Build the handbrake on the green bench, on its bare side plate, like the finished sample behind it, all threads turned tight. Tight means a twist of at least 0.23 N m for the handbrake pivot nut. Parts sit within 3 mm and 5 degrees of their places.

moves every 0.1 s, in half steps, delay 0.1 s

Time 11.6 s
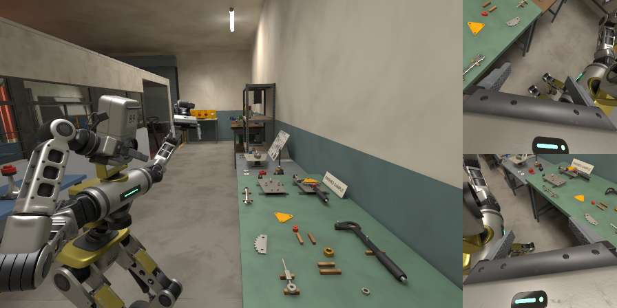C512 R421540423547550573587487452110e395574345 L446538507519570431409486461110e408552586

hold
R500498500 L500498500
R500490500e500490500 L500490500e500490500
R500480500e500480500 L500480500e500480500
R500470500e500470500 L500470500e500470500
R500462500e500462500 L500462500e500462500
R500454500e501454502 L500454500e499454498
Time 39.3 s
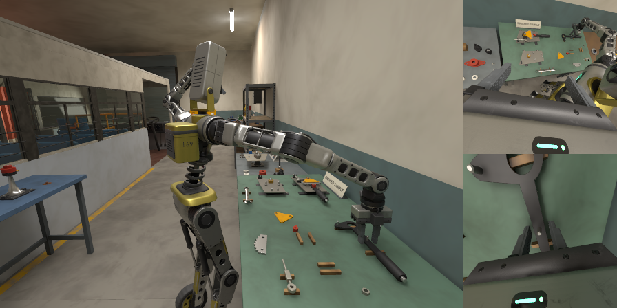C512 R614618423500600500600500500021e549533421 L483481595563570465464486408110e400495622

hold
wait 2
R499470503
R495442512
R477438543
R459450577
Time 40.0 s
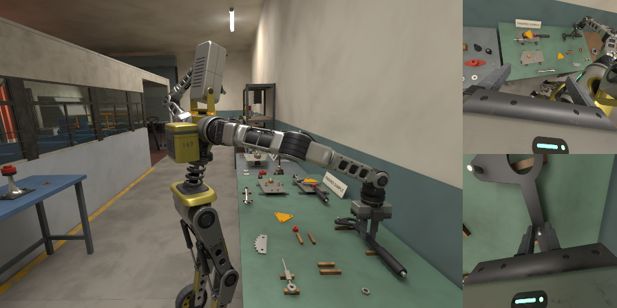C512 R614613424500600500600500500022e547531418 L484481595563570465464486408110e400495622

R448470599
R442484606
R441492609
R441492609
R440492610
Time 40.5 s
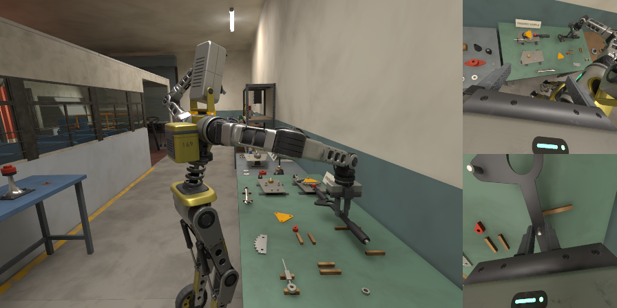C512 R601606450501600500600499500022e542529414 L483481595563570465464486408110e400495622

R441490609e528496524
R441490609e536496535
R441490609e541498544
R441492607e544498551
R443492608
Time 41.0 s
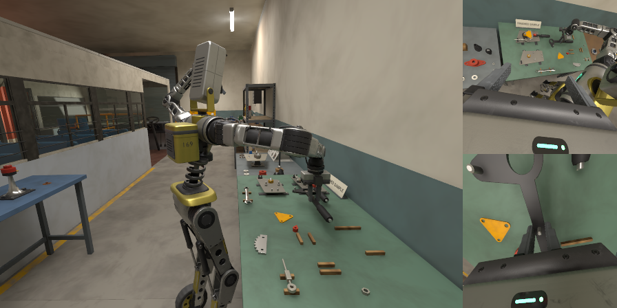C512 R585604481501600500600499500022e549528421 L483481595563570465464486408110e400495622

R441492609
R441490609
R441490609
R441490609
R441492607
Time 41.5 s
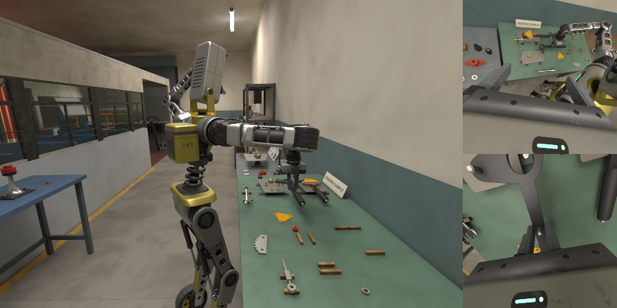C512 R570602511501600500600499500022e563529442 L483481595563570465464486408110e400495622

R444494605e524498612
R449504594
R459518577
R474532545
R490536519
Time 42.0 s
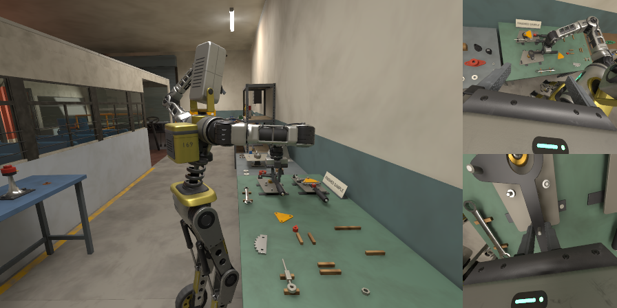C512 R556604538501600500600499500022e568531469 L483481595563570465464486408110e400495622

R497522504
hold
hold
hold
R501498497
hold
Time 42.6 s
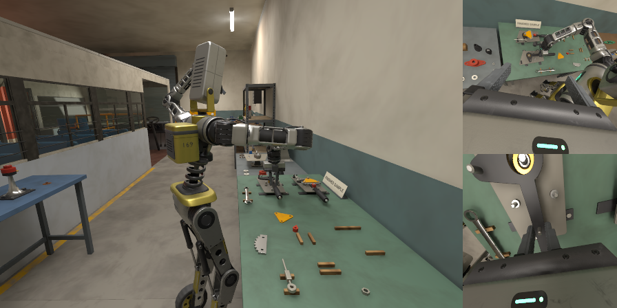C512 R554609541501600500600499500022e568534473 L483481595563570465464486408110e400495622

hold
R500496500497500499500
hold
R500496500498500501500
hold
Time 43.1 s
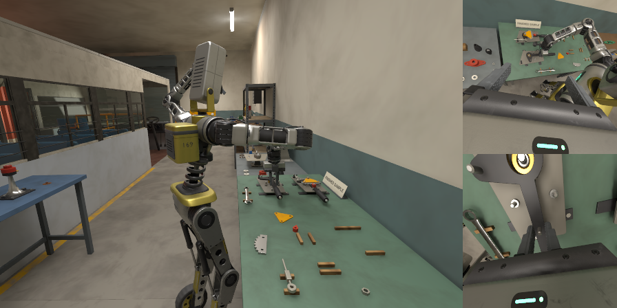C512 R554609541501600500600499500022e568534473 L483481595563570465464486408110e400495622

hold
R500500500
R500504500
R500504500
R500504500
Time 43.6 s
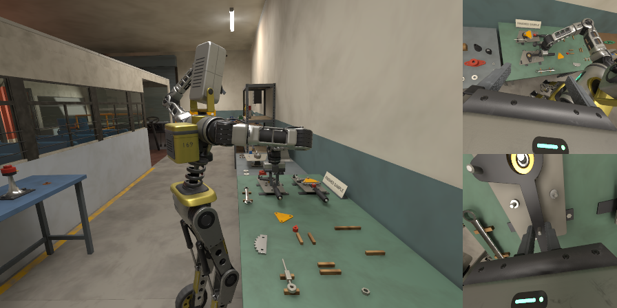C512 R554610541500600500600500500022e568535473 L483481595563570465464486408110e400495622

R500502500
R500500500
hold
R498498501
R498498501
R497498499
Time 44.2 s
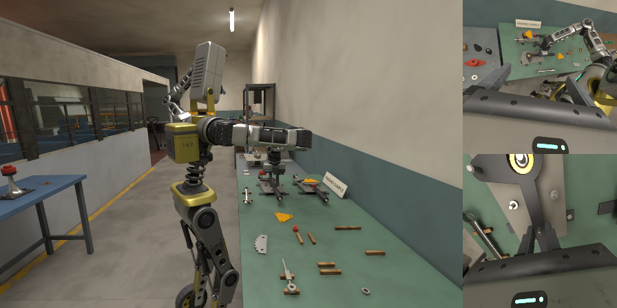C512 R555611541500600500600500500022e568535473 L483481595563570465464486408110e400495622

R499498498498500501500
R499500498
R499506498
R500512500
R500514500
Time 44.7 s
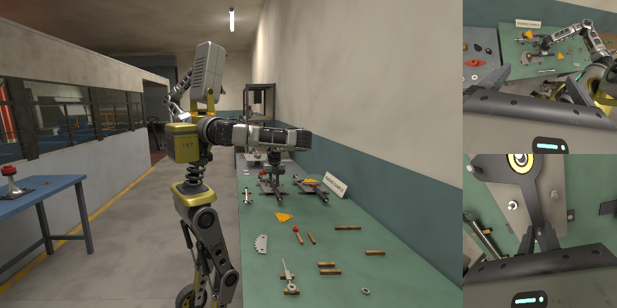C512 R555612541500600500600500500022e568536473 L483481595563570465464486408110e400495622

R500514500
hold
hold
hold
R500504500502500499518
hold
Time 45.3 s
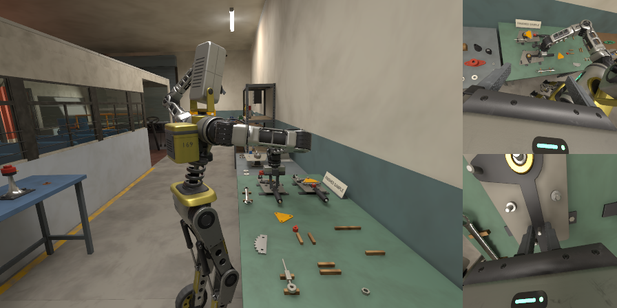C512 R555614541500600499600500500022e568537474 L483481595563570465464486408110e400495622

R499504498
hold
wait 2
R499474498
R501446493
R508436467
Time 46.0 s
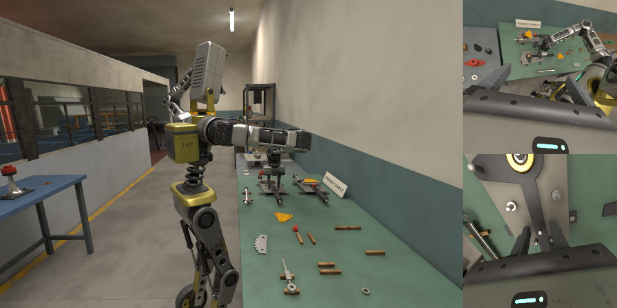C512 R554613541500600500600500500040e568537473 L483481595563570465464486408110e400495622

R512444435501500497500
R524468411505500493500
R536490396511500486500e477482377
R545500391511500478500
R548500392510500472500
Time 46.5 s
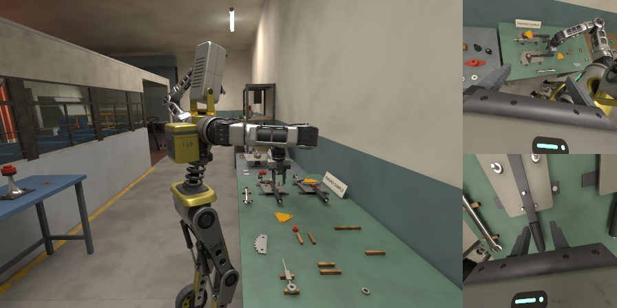C512 R560601522507600504600493499040e566529450 L483481595563570465464486408110e400495622

R547498390508502467500
R544498389503502467500
R538498386496502471500
R531498381490502476500
R521500379485504485500
